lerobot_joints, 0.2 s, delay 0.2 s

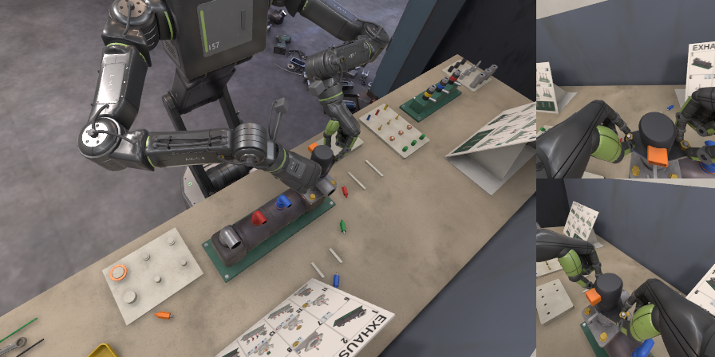R joints 73 38 -70 96 83 -56 32, 523 -42 212, -22 39 -90, 87 49 0, 2, tips 15 35 124, 16 59 125, 7 44 69, -10 40 61, -21 40 55. L joints 70 32 -70 116 34 -93 111, 519 59 213, 22 -38 -90, -87 -49 0, 2, tips 15 -34 124, 16 -59 126, 6 -44 70, -10 -40 62, -21 -39 56. Torso joints 444. Base. Camera 769 -378 821, -40 35 -85, 58 81 6
{"right_j1.pos": 73.1, "right_j2.pos": 38.4, "right_j3.pos": -69.9, "right_j4.pos": 95.5, "right_j5.pos": 82.6, "right_j6.pos": -56.3, "right_j7.pos": 32.2, "right_grip.pos": 2, "right_thumb_x.pos": 15.1, "right_thumb_y.pos": 34.8, "right_thumb_z.pos": 123.8, "right_index_x.pos": 15.9, "right_index_y.pos": 59.3, "right_index_z.pos": 124.9, "right_middle_x.pos": 6.7, "right_middle_y.pos": 44.0, "right_middle_z.pos": 68.6, "right_ring_x.pos": -9.7, "right_ring_y.pos": 40.4, "right_ring_z.pos": 60.8, "right_little_x.pos": -20.9, "right_little_y.pos": 40.1, "right_little_z.pos": 55.4, "left_j1.pos": 69.7, "left_j2.pos": 31.6, "left_j3.pos": -70.4, "left_j4.pos": 115.6, "left_j5.pos": 34.2, "left_j6.pos": -93.0, "left_j7.pos": 110.5, "left_grip.pos": 2, "left_thumb_x.pos": 15.2, "left_thumb_y.pos": -34.3, "left_thumb_z.pos": 124.4, "left_index_x.pos": 15.7, "left_index_y.pos": -58.7, "left_index_z.pos": 125.6, "left_middle_x.pos": 6.2, "left_middle_y.pos": -44.1, "left_middle_z.pos": 69.6, "left_ring_x.pos": -9.9, "left_ring_y.pos": -40.3, "left_ring_z.pos": 61.8, "left_little_x.pos": -21.3, "left_little_y.pos": -39.3, "left_little_z.pos": 55.7, "t1.pos": 443.8, "forward.pos": 0.0, "left.pos": 0.0, "turn_left.pos": 0.0}

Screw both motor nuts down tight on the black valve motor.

{"right_j1.pos": 69.2, "right_j2.pos": 36.7, "right_j3.pos": -68.2, "right_j4.pos": 111.3, "right_j5.pos": 47.0, "right_j6.pos": -72.8, "right_j7.pos": 84.7, "right_grip.pos": 0, "right_thumb_x.pos": 16.0, "right_thumb_y.pos": 40.7, "right_thumb_z.pos": 121.9, "right_index_x.pos": 16.7, "right_index_y.pos": 55.5, "right_index_z.pos": 123.8, "right_middle_x.pos": 6.8, "right_middle_y.pos": 43.9, "right_middle_z.pos": 64.7, "right_ring_x.pos": -9.7, "right_ring_y.pos": 41.4, "right_ring_z.pos": 58.1, "right_little_x.pos": -21.0, "right_little_y.pos": 40.4, "right_little_z.pos": 52.8, "left_j1.pos": 70.4, "left_j2.pos": 41.0, "left_j3.pos": -68.9, "left_j4.pos": 108.7, "left_j5.pos": 56.7, "left_j6.pos": -64.0, "left_j7.pos": 69.9, "left_grip.pos": 0, "left_thumb_x.pos": 15.8, "left_thumb_y.pos": -40.4, "left_thumb_z.pos": 122.8, "left_index_x.pos": 16.7, "left_index_y.pos": -51.8, "left_index_z.pos": 123.4, "left_middle_x.pos": 6.3, "left_middle_y.pos": -44.2, "left_middle_z.pos": 64.9, "left_ring_x.pos": -9.9, "left_ring_y.pos": -41.2, "left_ring_z.pos": 59.0, "left_little_x.pos": -21.2, "left_little_y.pos": -40.5, "left_little_z.pos": 52.5, "t1.pos": 443.5, "forward.pos": 0.1, "left.pos": -0.1, "turn_left.pos": 0.0}
